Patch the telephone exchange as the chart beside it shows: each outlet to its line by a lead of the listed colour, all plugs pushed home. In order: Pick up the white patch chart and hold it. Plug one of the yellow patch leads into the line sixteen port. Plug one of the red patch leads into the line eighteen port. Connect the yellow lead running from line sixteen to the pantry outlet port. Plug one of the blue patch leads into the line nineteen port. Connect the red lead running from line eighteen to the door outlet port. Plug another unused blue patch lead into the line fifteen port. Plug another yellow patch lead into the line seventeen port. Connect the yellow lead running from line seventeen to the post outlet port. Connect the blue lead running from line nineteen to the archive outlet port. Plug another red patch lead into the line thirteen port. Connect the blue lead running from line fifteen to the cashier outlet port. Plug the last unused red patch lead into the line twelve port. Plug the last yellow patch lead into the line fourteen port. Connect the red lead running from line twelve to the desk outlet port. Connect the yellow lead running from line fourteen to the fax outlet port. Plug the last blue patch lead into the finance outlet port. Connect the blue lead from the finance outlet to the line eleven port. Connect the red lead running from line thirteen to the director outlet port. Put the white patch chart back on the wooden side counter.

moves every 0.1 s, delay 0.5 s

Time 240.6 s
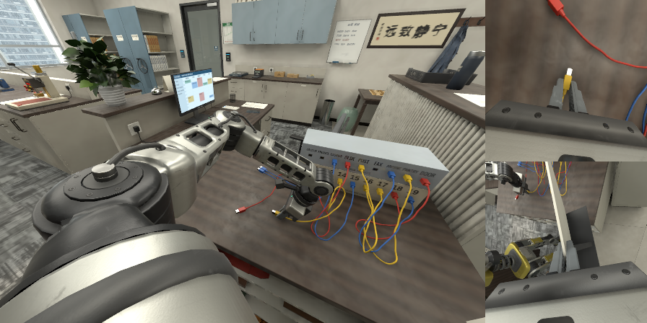C535 R630547222470581550594535500004e595514146 L534625342465592520549500587012e490544347 E555535

L529479508515516490500e509488497
L532486512517519487500e505492499
L533489512517521484500e501494500
L535489508516522482500e495501502
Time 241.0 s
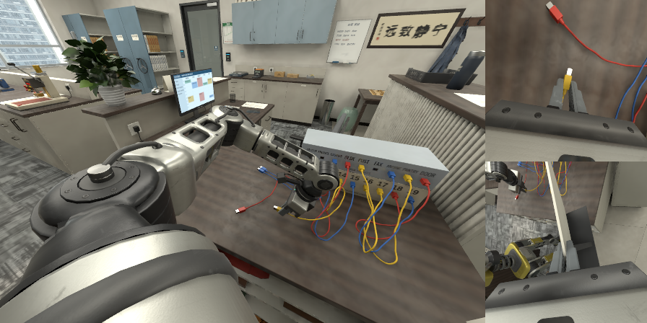C535 R630547222470582550594535500004e595514146 L536616341467592523551497586012e488541347 E555535

Re500502500 L538488504514523481500e490514502
L540487500513522480500e486523503
L542485497511522478500e485528501
L542484493509522477500e481529501
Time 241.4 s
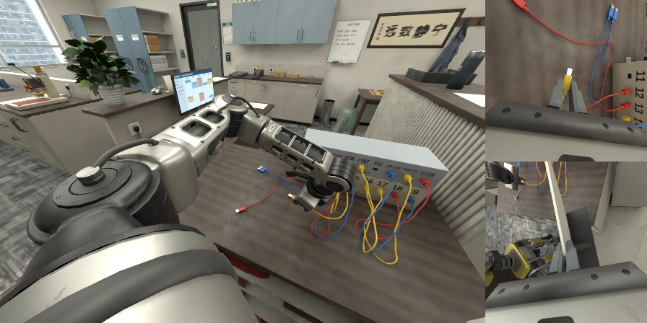C535 R630546222470581550594535500004e595514146 L548607345491587548568470567012e491535347 E555535

L540482490508522476500e481529499
L538481487506522476500e481529497
L536480485503522476500e480530495
L532480483501522475500e480531493
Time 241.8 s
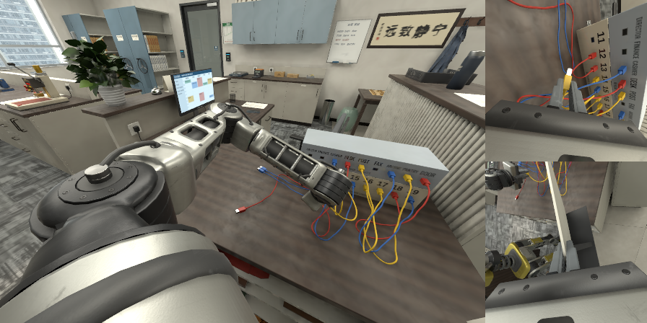C535 R630546222470582550594534500004e595514146 L566601346534572561571438533012e488540348 E555535

L529480482499522475500e482535489
L528480483497522476500e487538485
L527482487495522477500e494544478
L531492503495517482500e508545473
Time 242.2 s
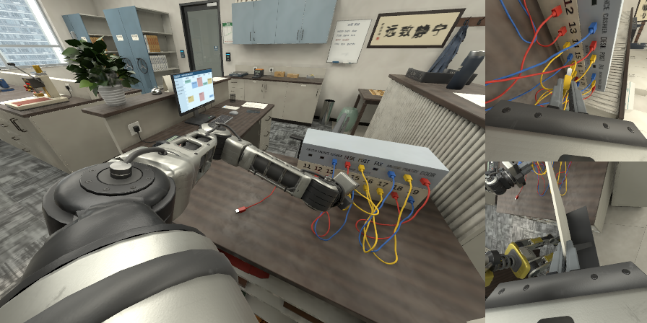C535 R630546222470581550594535500004e595514146 L584593341574546549550414505012e481552347 E555535

L534503521496511488500e523536473
L530511531497506494500
L523515536e527505491
L518514535e526497496
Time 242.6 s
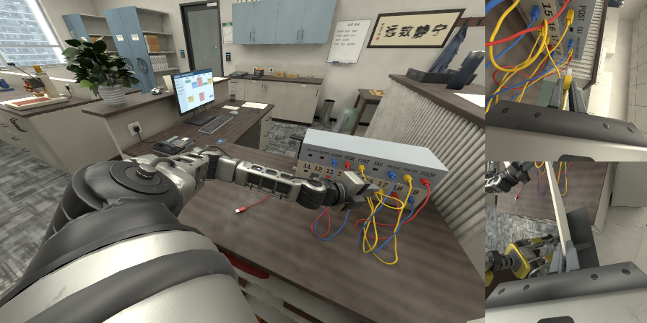C535 R630546222470582550594535500004e595514146 L597584333597515519516401496012e474567343 E555535

L515512531e524494497
L511510523
L506507516
L503504509
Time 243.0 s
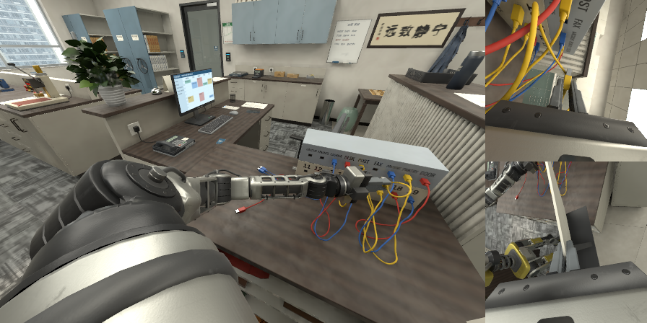C535 R630547222470581550594535500004e595514146 L610586342600500503500400500012e482581332 E555535

L501502505
hold
L500500501
hold
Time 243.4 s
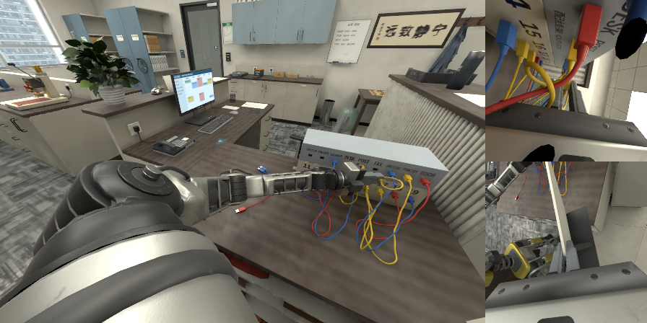C535 R630547222470581550594535500004e595514146 L616590354600500503500400500012e493580331 E555535

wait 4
L501500501500501500500
L501500503500503500500
L501500504500504499500
L501500505500504499500
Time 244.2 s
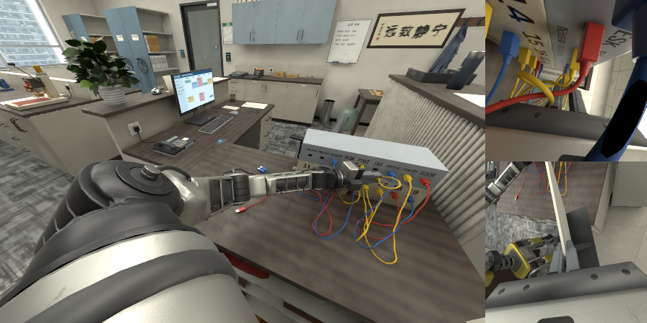C535 R630547222470581550594535500004e595514146 L617591355600500504500400500012e495579330 E555535

L501500505
L502500506
L502500507
L502499507
L502499507
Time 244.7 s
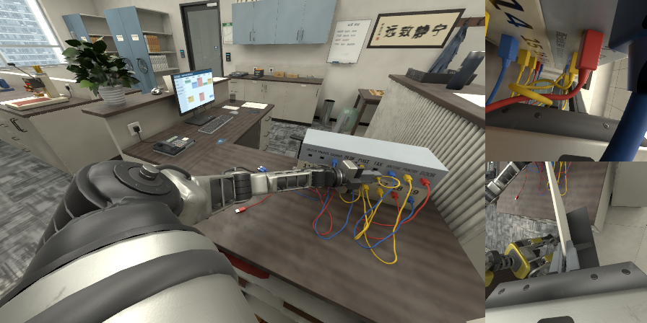C535 R630547222470581550594535500004e595514146 L617591356600500500500400500012e496578331 E555535

L503499508
L503499509
L503499509
L503499511
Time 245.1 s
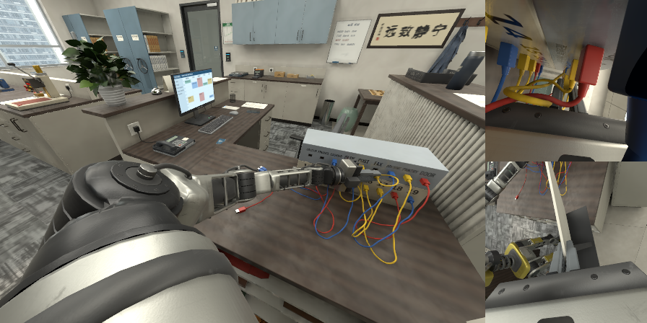C535 R630547222470581550594535500004e595514146 L618592358600499498499400501012e499576331 E555535

L504500513
L505500515
L505502516
L505502516
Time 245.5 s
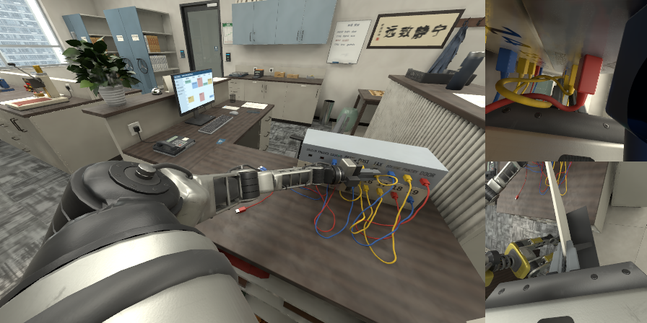C535 R631546222470581550594534500004e595514147 L619592360600499499499400501012e501576330 E555535

L501503501500501500500
hold
hold
hold
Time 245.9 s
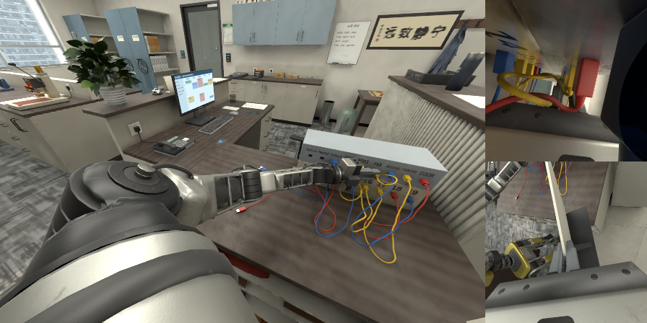C535 R631546223470581550594534500004e596514147 L620591361600498499498400500012e503576330 E555535

hold
hold
L501503502
L503503504
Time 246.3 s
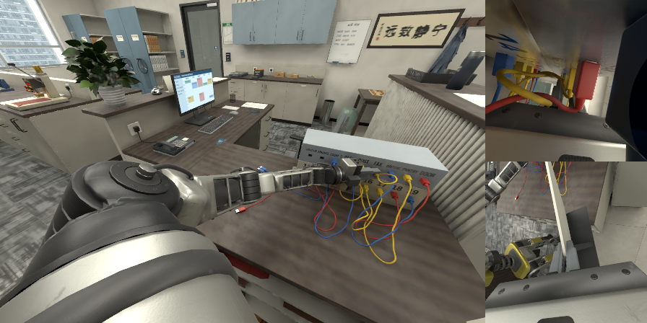C535 R630547222470582550594534500004e595514146 L620591361600497502497400500012e502577329 E555535

L504503506
L505503508
L506503510
L508502512499502502500
L502503502500500501500
